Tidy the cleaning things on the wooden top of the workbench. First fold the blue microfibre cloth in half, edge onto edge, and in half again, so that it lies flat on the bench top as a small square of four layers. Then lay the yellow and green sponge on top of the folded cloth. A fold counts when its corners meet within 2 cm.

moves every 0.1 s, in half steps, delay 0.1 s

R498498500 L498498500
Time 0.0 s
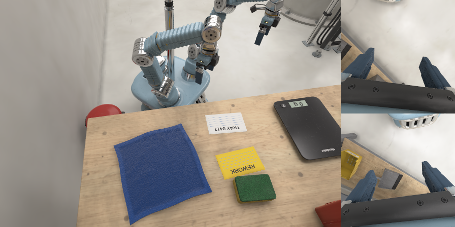C556 R531660407500600500561500580094e464639425 L614660472500600500561500579094e572640527

R498492500 L498492502
R498482500e500484500 L498482502e500484500
R500466502e500466500 L500466500e500466500
R498452502e500454500 L500452500e502454500
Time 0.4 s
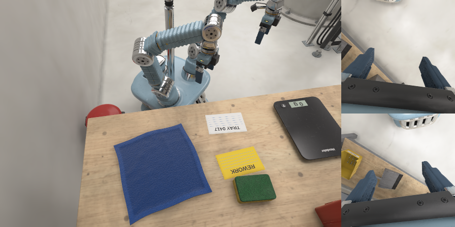C556 R531656407500600500561500580094e464636425 L614657472500600500561500579094e572637527

R498442502e505454497 L498440500e503454493
R498442500e505454497 L498442502e503456493
R500448500e504456499 L498448500e501456496
R500454500e502456500 L500454502e500456500
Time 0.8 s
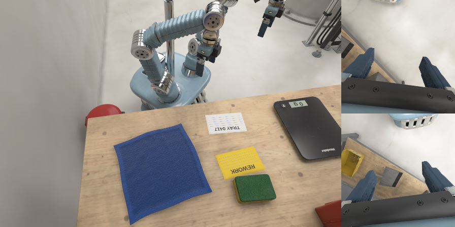C556 R531645407500600500561500579094e464626425 L614646472500600500561500579094e572628526

R498454502e500456500 L498454502e500456500
R498454502e500456500 L498456502e500456500
R498456502e500458500 L498456500e500458500
R500458500e498458500 L500458500e500456502
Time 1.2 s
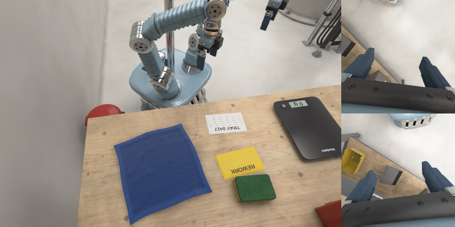C556 R531638407500600500561500580094e464620425 L614638472500600500561500579094e572621526

R498466500e495456503 L498466500e497456507
R498480500e495470503 L498480502e497468507
hold
hold
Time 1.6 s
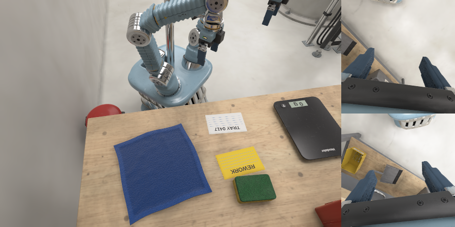C556 R531633407500600500561500579094e463611426 L614633472500600500561500579094e572613527

hold
hold
R493490475493506493495 L498496500
R487482446483512487488
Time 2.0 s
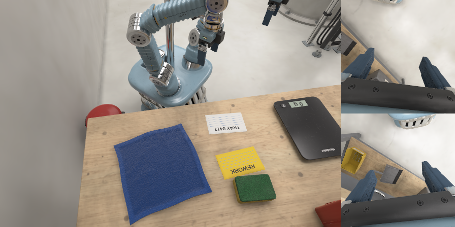C556 R531633407500600500561500579093e463611426 L614633472500600500561500579094e572613527

R478476413474520483500
R476474393469524480492
R471474379469524478500
R471474377469524478492
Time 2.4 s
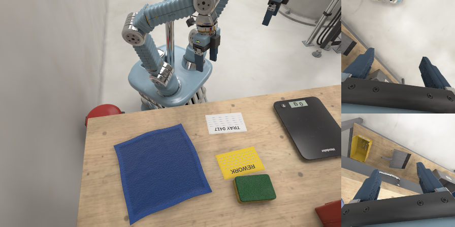C556 R527628385513597479573505568074e458612428 L614633472500600500561500579094e572613527

R471476377469522480500
R471480377469522480492
R470482375472522481500
R471484377472520481493
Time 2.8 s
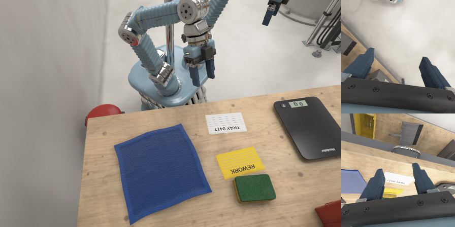C556 R521624359521588458584506554058e456613429 L613633472500600500561500579094e572613527

R473488377474518483500
R471490377476518482493
R470492375476516484500
R473492377477516486493
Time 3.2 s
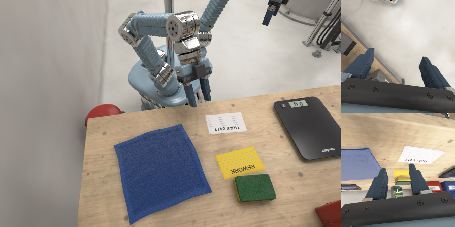C556 R515622334525577442590504543044e458613426 L613633472500600500561500579094e572613527

R473496377479514488500
R474498383481514488495
R476498393483512489500
R480498412486510491500
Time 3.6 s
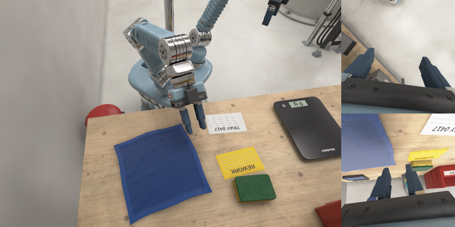C556 R510622310524567430594501534032e465613418 L613633471500600500561500579094e572613527

R487498447
hold
hold
hold
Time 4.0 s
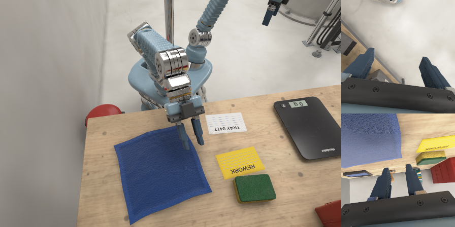C556 R508623303524564427595500532032e467614415 L613633471500600500561500579094e572613527

hold
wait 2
R501494504
hold
hold
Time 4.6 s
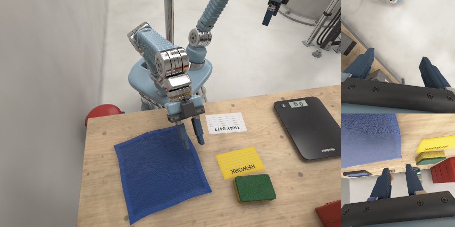C556 R509622304524564427595500532032e467614415 L613633472500600500561500579094e572613527

hold
R505504483
R512514459
R519528435
R524534419
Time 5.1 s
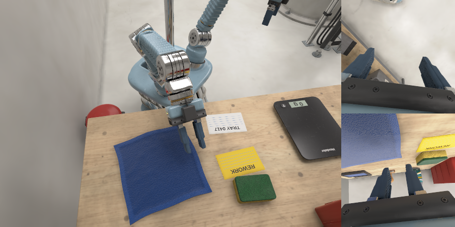C556 R510625298524564427595500532032e472616409 L613633471500600500561500579094e572613527

R525538413
R524538419
R518534439
R512528461498502498500
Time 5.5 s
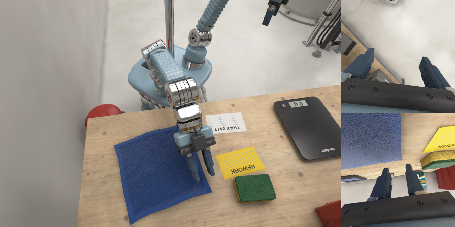C556 R515633281524565428595500532032e482625394 L613633471500600500561500579094e572613527

R505522483
R501518496
hold
R501502504
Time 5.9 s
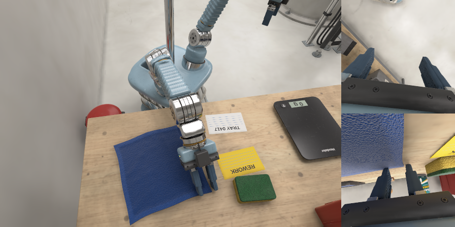C556 R517638277524564427595500531032e483626394 L613633472500600500561500579094e571613527

hold
hold
R496502501
R494502501502500500493
R492502500
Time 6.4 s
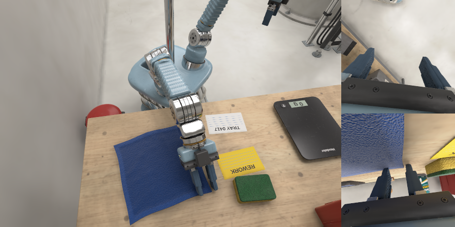C556 R516638277524563426595500531032e482625394 L614633472500600500561500579094e572613527

R492502500502500500490
R490502500
R492502500502500500491
R489502498502500500491
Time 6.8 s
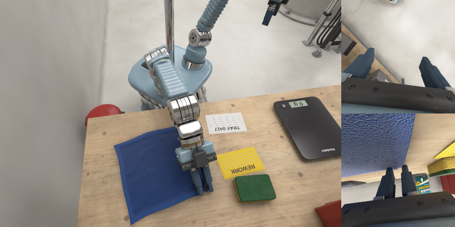C556 R515638277524563427595500531018e482626393 L614633472500600500561500579094e572613527

R494502499502500500503
R494502499
hold
hold
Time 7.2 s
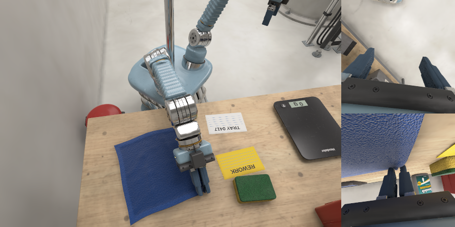C556 R514638276524564427595499531011e482626393 L614633472500600500561500579094e572613527

R498502502500500502494
R498502502500500502494
R498502500502500502495
hold
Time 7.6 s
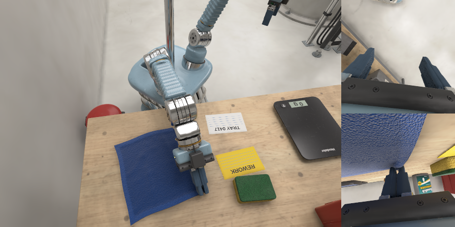C556 R513638276524563426595500531005e481626393 L613633472500600500561500579094e572613527

hold
R500500502500500500500
R500500502500500500490
hold
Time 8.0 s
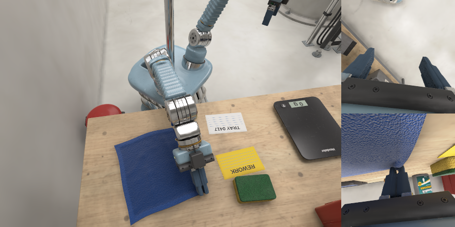C556 R513638276524564427595500531005e482626393 L613633472500600500561500579094e572613527

hold
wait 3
R500498502
R500494502
R500488502
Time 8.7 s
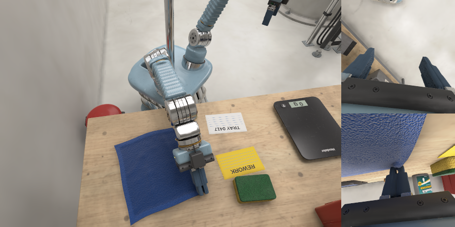C556 R513638276524564427595500531004e482626393 L613633472500600500561500579094e572613527

R500478502
R498474502
R498480502
hold
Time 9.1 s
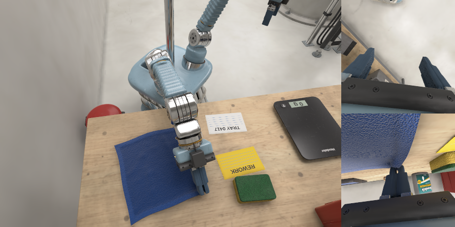C556 R513635276524564427595500531004e483628391 L613633471500600500561500579094e572613527

hold
hold
R498472513493500497500
R497450523489500496500
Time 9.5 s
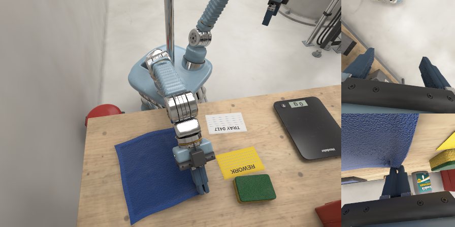C556 R513634276524564427595500531004e483628391 L613633471500600500561500579094e572613527

R493436544487500495500
R490442559487500495500
R487450576489500496500
R486462582494500499500
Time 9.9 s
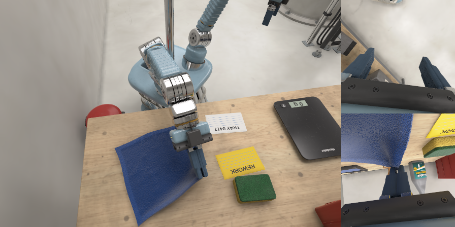C556 R511622287526555421595500531004e475618405 L613633472500600500561500579094e572613527

R485478589
R485492589502500500500
R485510589509500502500
R488528580513500503500
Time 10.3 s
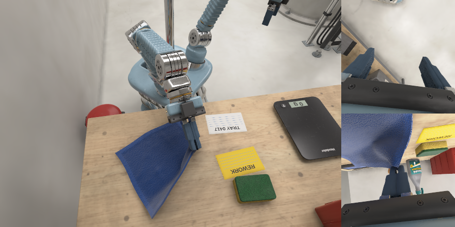C556 R509621305526556421595500531004e462613420 L613633472500600500561500579094e572613527

R492542561515500505500
R493546538517500505500
R497532517
R499512506
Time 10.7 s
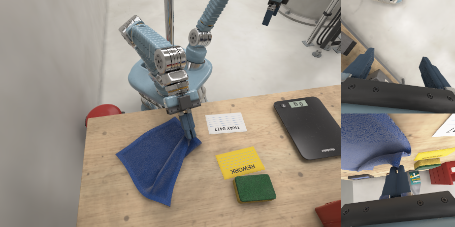C556 R507629313524563426595500531004e458613425 L613633472500600500561500579094e572613527

hold
R498496502
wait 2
R498496521500486500500
R498496541500472500500
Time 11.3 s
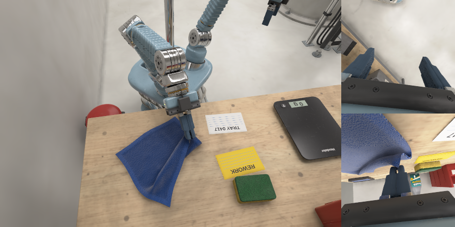C556 R507630314526564428594500534004e457613426 L614633471500600500561500579094e572613527

R495494554500466500500
R496496550500468500500
R499498533500478500500
hold
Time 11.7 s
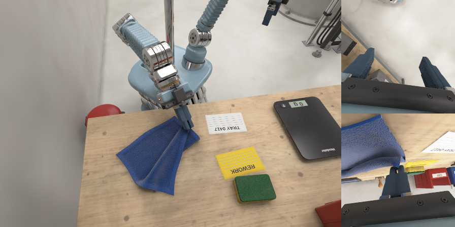C556 R507629323540564434585500552004e449614431 L613633472500600500561500579094e572613527

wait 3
R498496502
hold
R496496503
hold
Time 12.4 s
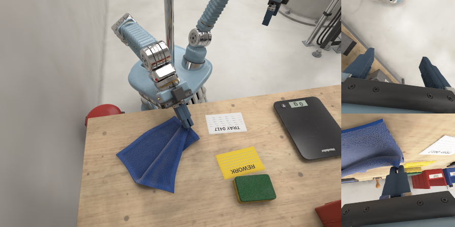C556 R507630323541564435585500553004e449614431 L613633471500600500561500579094e572613527

hold
hold
R493496514
R485498528
R482504534
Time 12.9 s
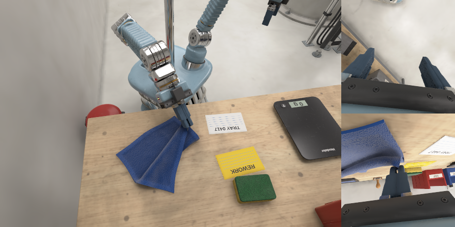C556 R506630324541564435585500553004e449614432 L614633471500600500561500579094e572613527

R486514529502498500500
R492524520
R496528511500498500510
R499516504500500500508
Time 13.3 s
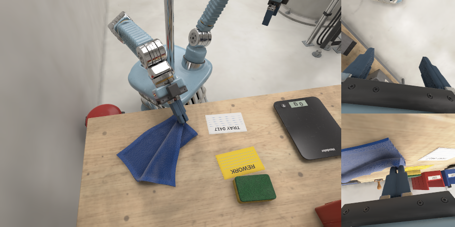C556 R503633330541564435585500553004e444615437 L613633472500600500561500579094e572613527

R498500502500500500509
R498492502
R498492502500500500510
R495488507
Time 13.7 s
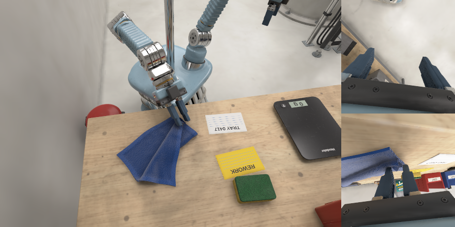C556 R503635330541564435585500553022e444616438 L613633472500600500561500579094e572613527

R491482514
R484476522
R482470520
R478462504
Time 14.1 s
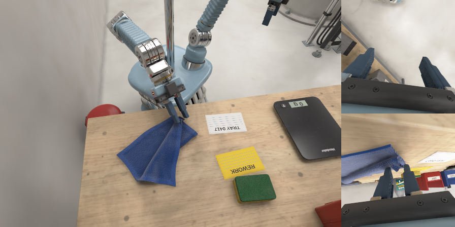C556 R501631333541564435585500553024e442616440 L613633472500600500561500579094e572613527

R476456480500498500503
R469464447
R462474422
R458486406500498500500
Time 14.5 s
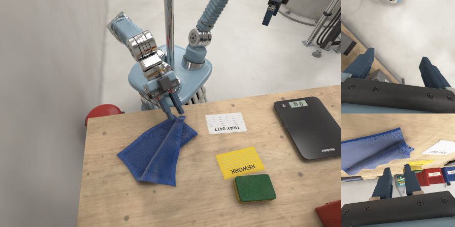C556 R496625328542564436584499554027e444616435 L614633472500600500561500579094e572613527

R458492404500498500500
R460498402500498500500
R460498404
R466496415
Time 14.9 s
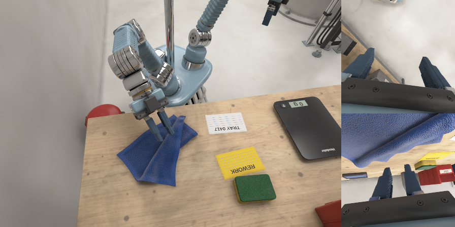C556 R487624306543565437583499556027e463615415 L613633471500600500561500579094e572613527

R471496430496500501500
R481500457
R491500484
hold
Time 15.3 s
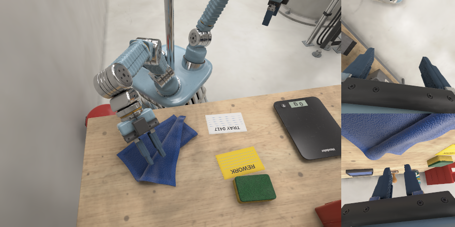C556 R482624294543565437583500556027e472620402 L613633471500600500561500579094e572613527

R500496502500500500500
hold
R498496502
hold
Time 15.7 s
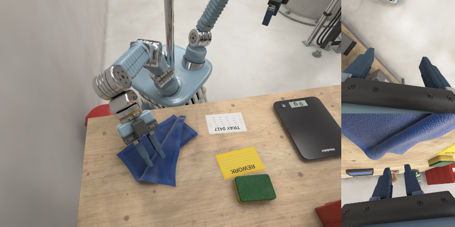C556 R483624294543565437583500556027e472620401 L613633471500600500561500579094e572613527

R505502497500498500500
R519516484500496500500
R535530470500494500500
R543542461500492498500
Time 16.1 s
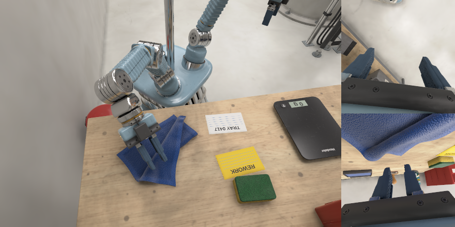C556 R486628290544565438581500558027e474622398 L613633471500600500561500579094e572613527

R541542463498492498500
R531540473498494500500
R518530486
R507522496
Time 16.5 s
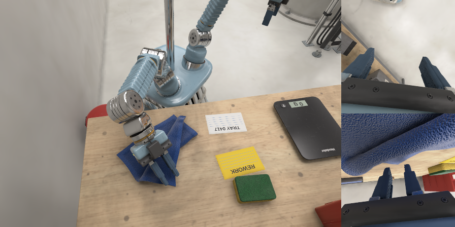C556 R493636284547564440579500562027e477625394 L613633471500600500561500579094e572613527

R502514502
R501504504
hold
hold
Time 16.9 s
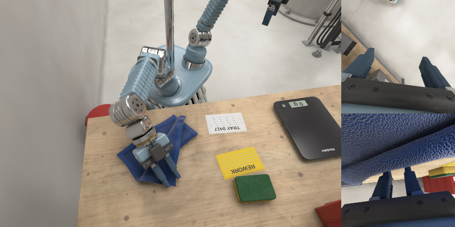C556 R493638284547564439579500562027e476624395 L613633472500600500561500579094e572613527

hold
R500502502502500500491
hold
R498502500502500500490
R498502500500500500503
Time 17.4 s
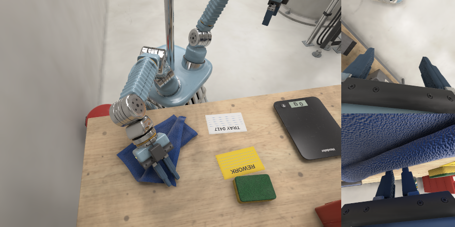C556 R493638284548564439579500562012e476624395 L613633472500600500561500579094e572613527

hold
hold
R500502502502500502500
R500502502502500502490
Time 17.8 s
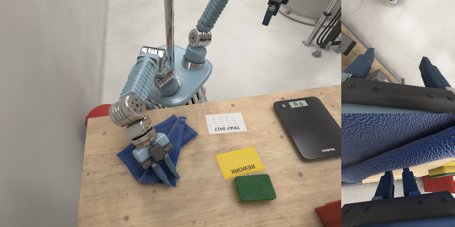C556 R493638284548563439579500562021e476624395 L613633472500600500561500579094e572613527

R498502502502500502490
R498502502502500500495
R498502502500500500504
hold
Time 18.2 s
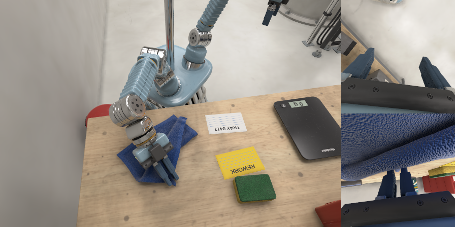C556 R493638284548564439579500562015e476624395 L613633472500600500561500579094e572613527

hold
R498502500502500502500
R498502500502500502492
R498502500502500502492
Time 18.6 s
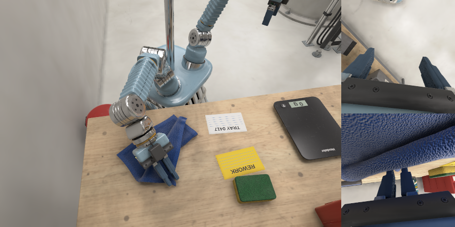C556 R493638284548564439579500562016e476624395 L613633472500600500561500579094e572613527

hold
R500502502500500500504
hold
R500502502500500500495
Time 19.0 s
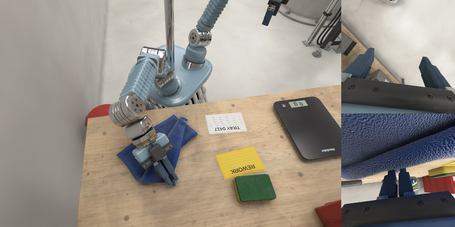C556 R493638284548563439579500562010e476624395 L613633472500600500561500579094e572613527

R500500502502500502495
hold
hold
hold
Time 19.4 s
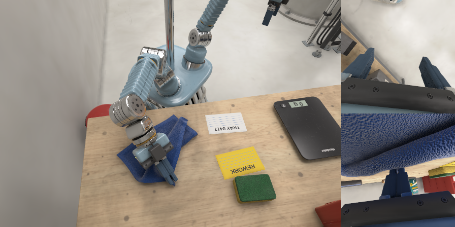C556 R493638284547564440579500562004e476625395 L613633472500600500561500579094e572613527

hold
R498500500500500500490
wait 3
R500500502
R500498502
R500494502
R498490502
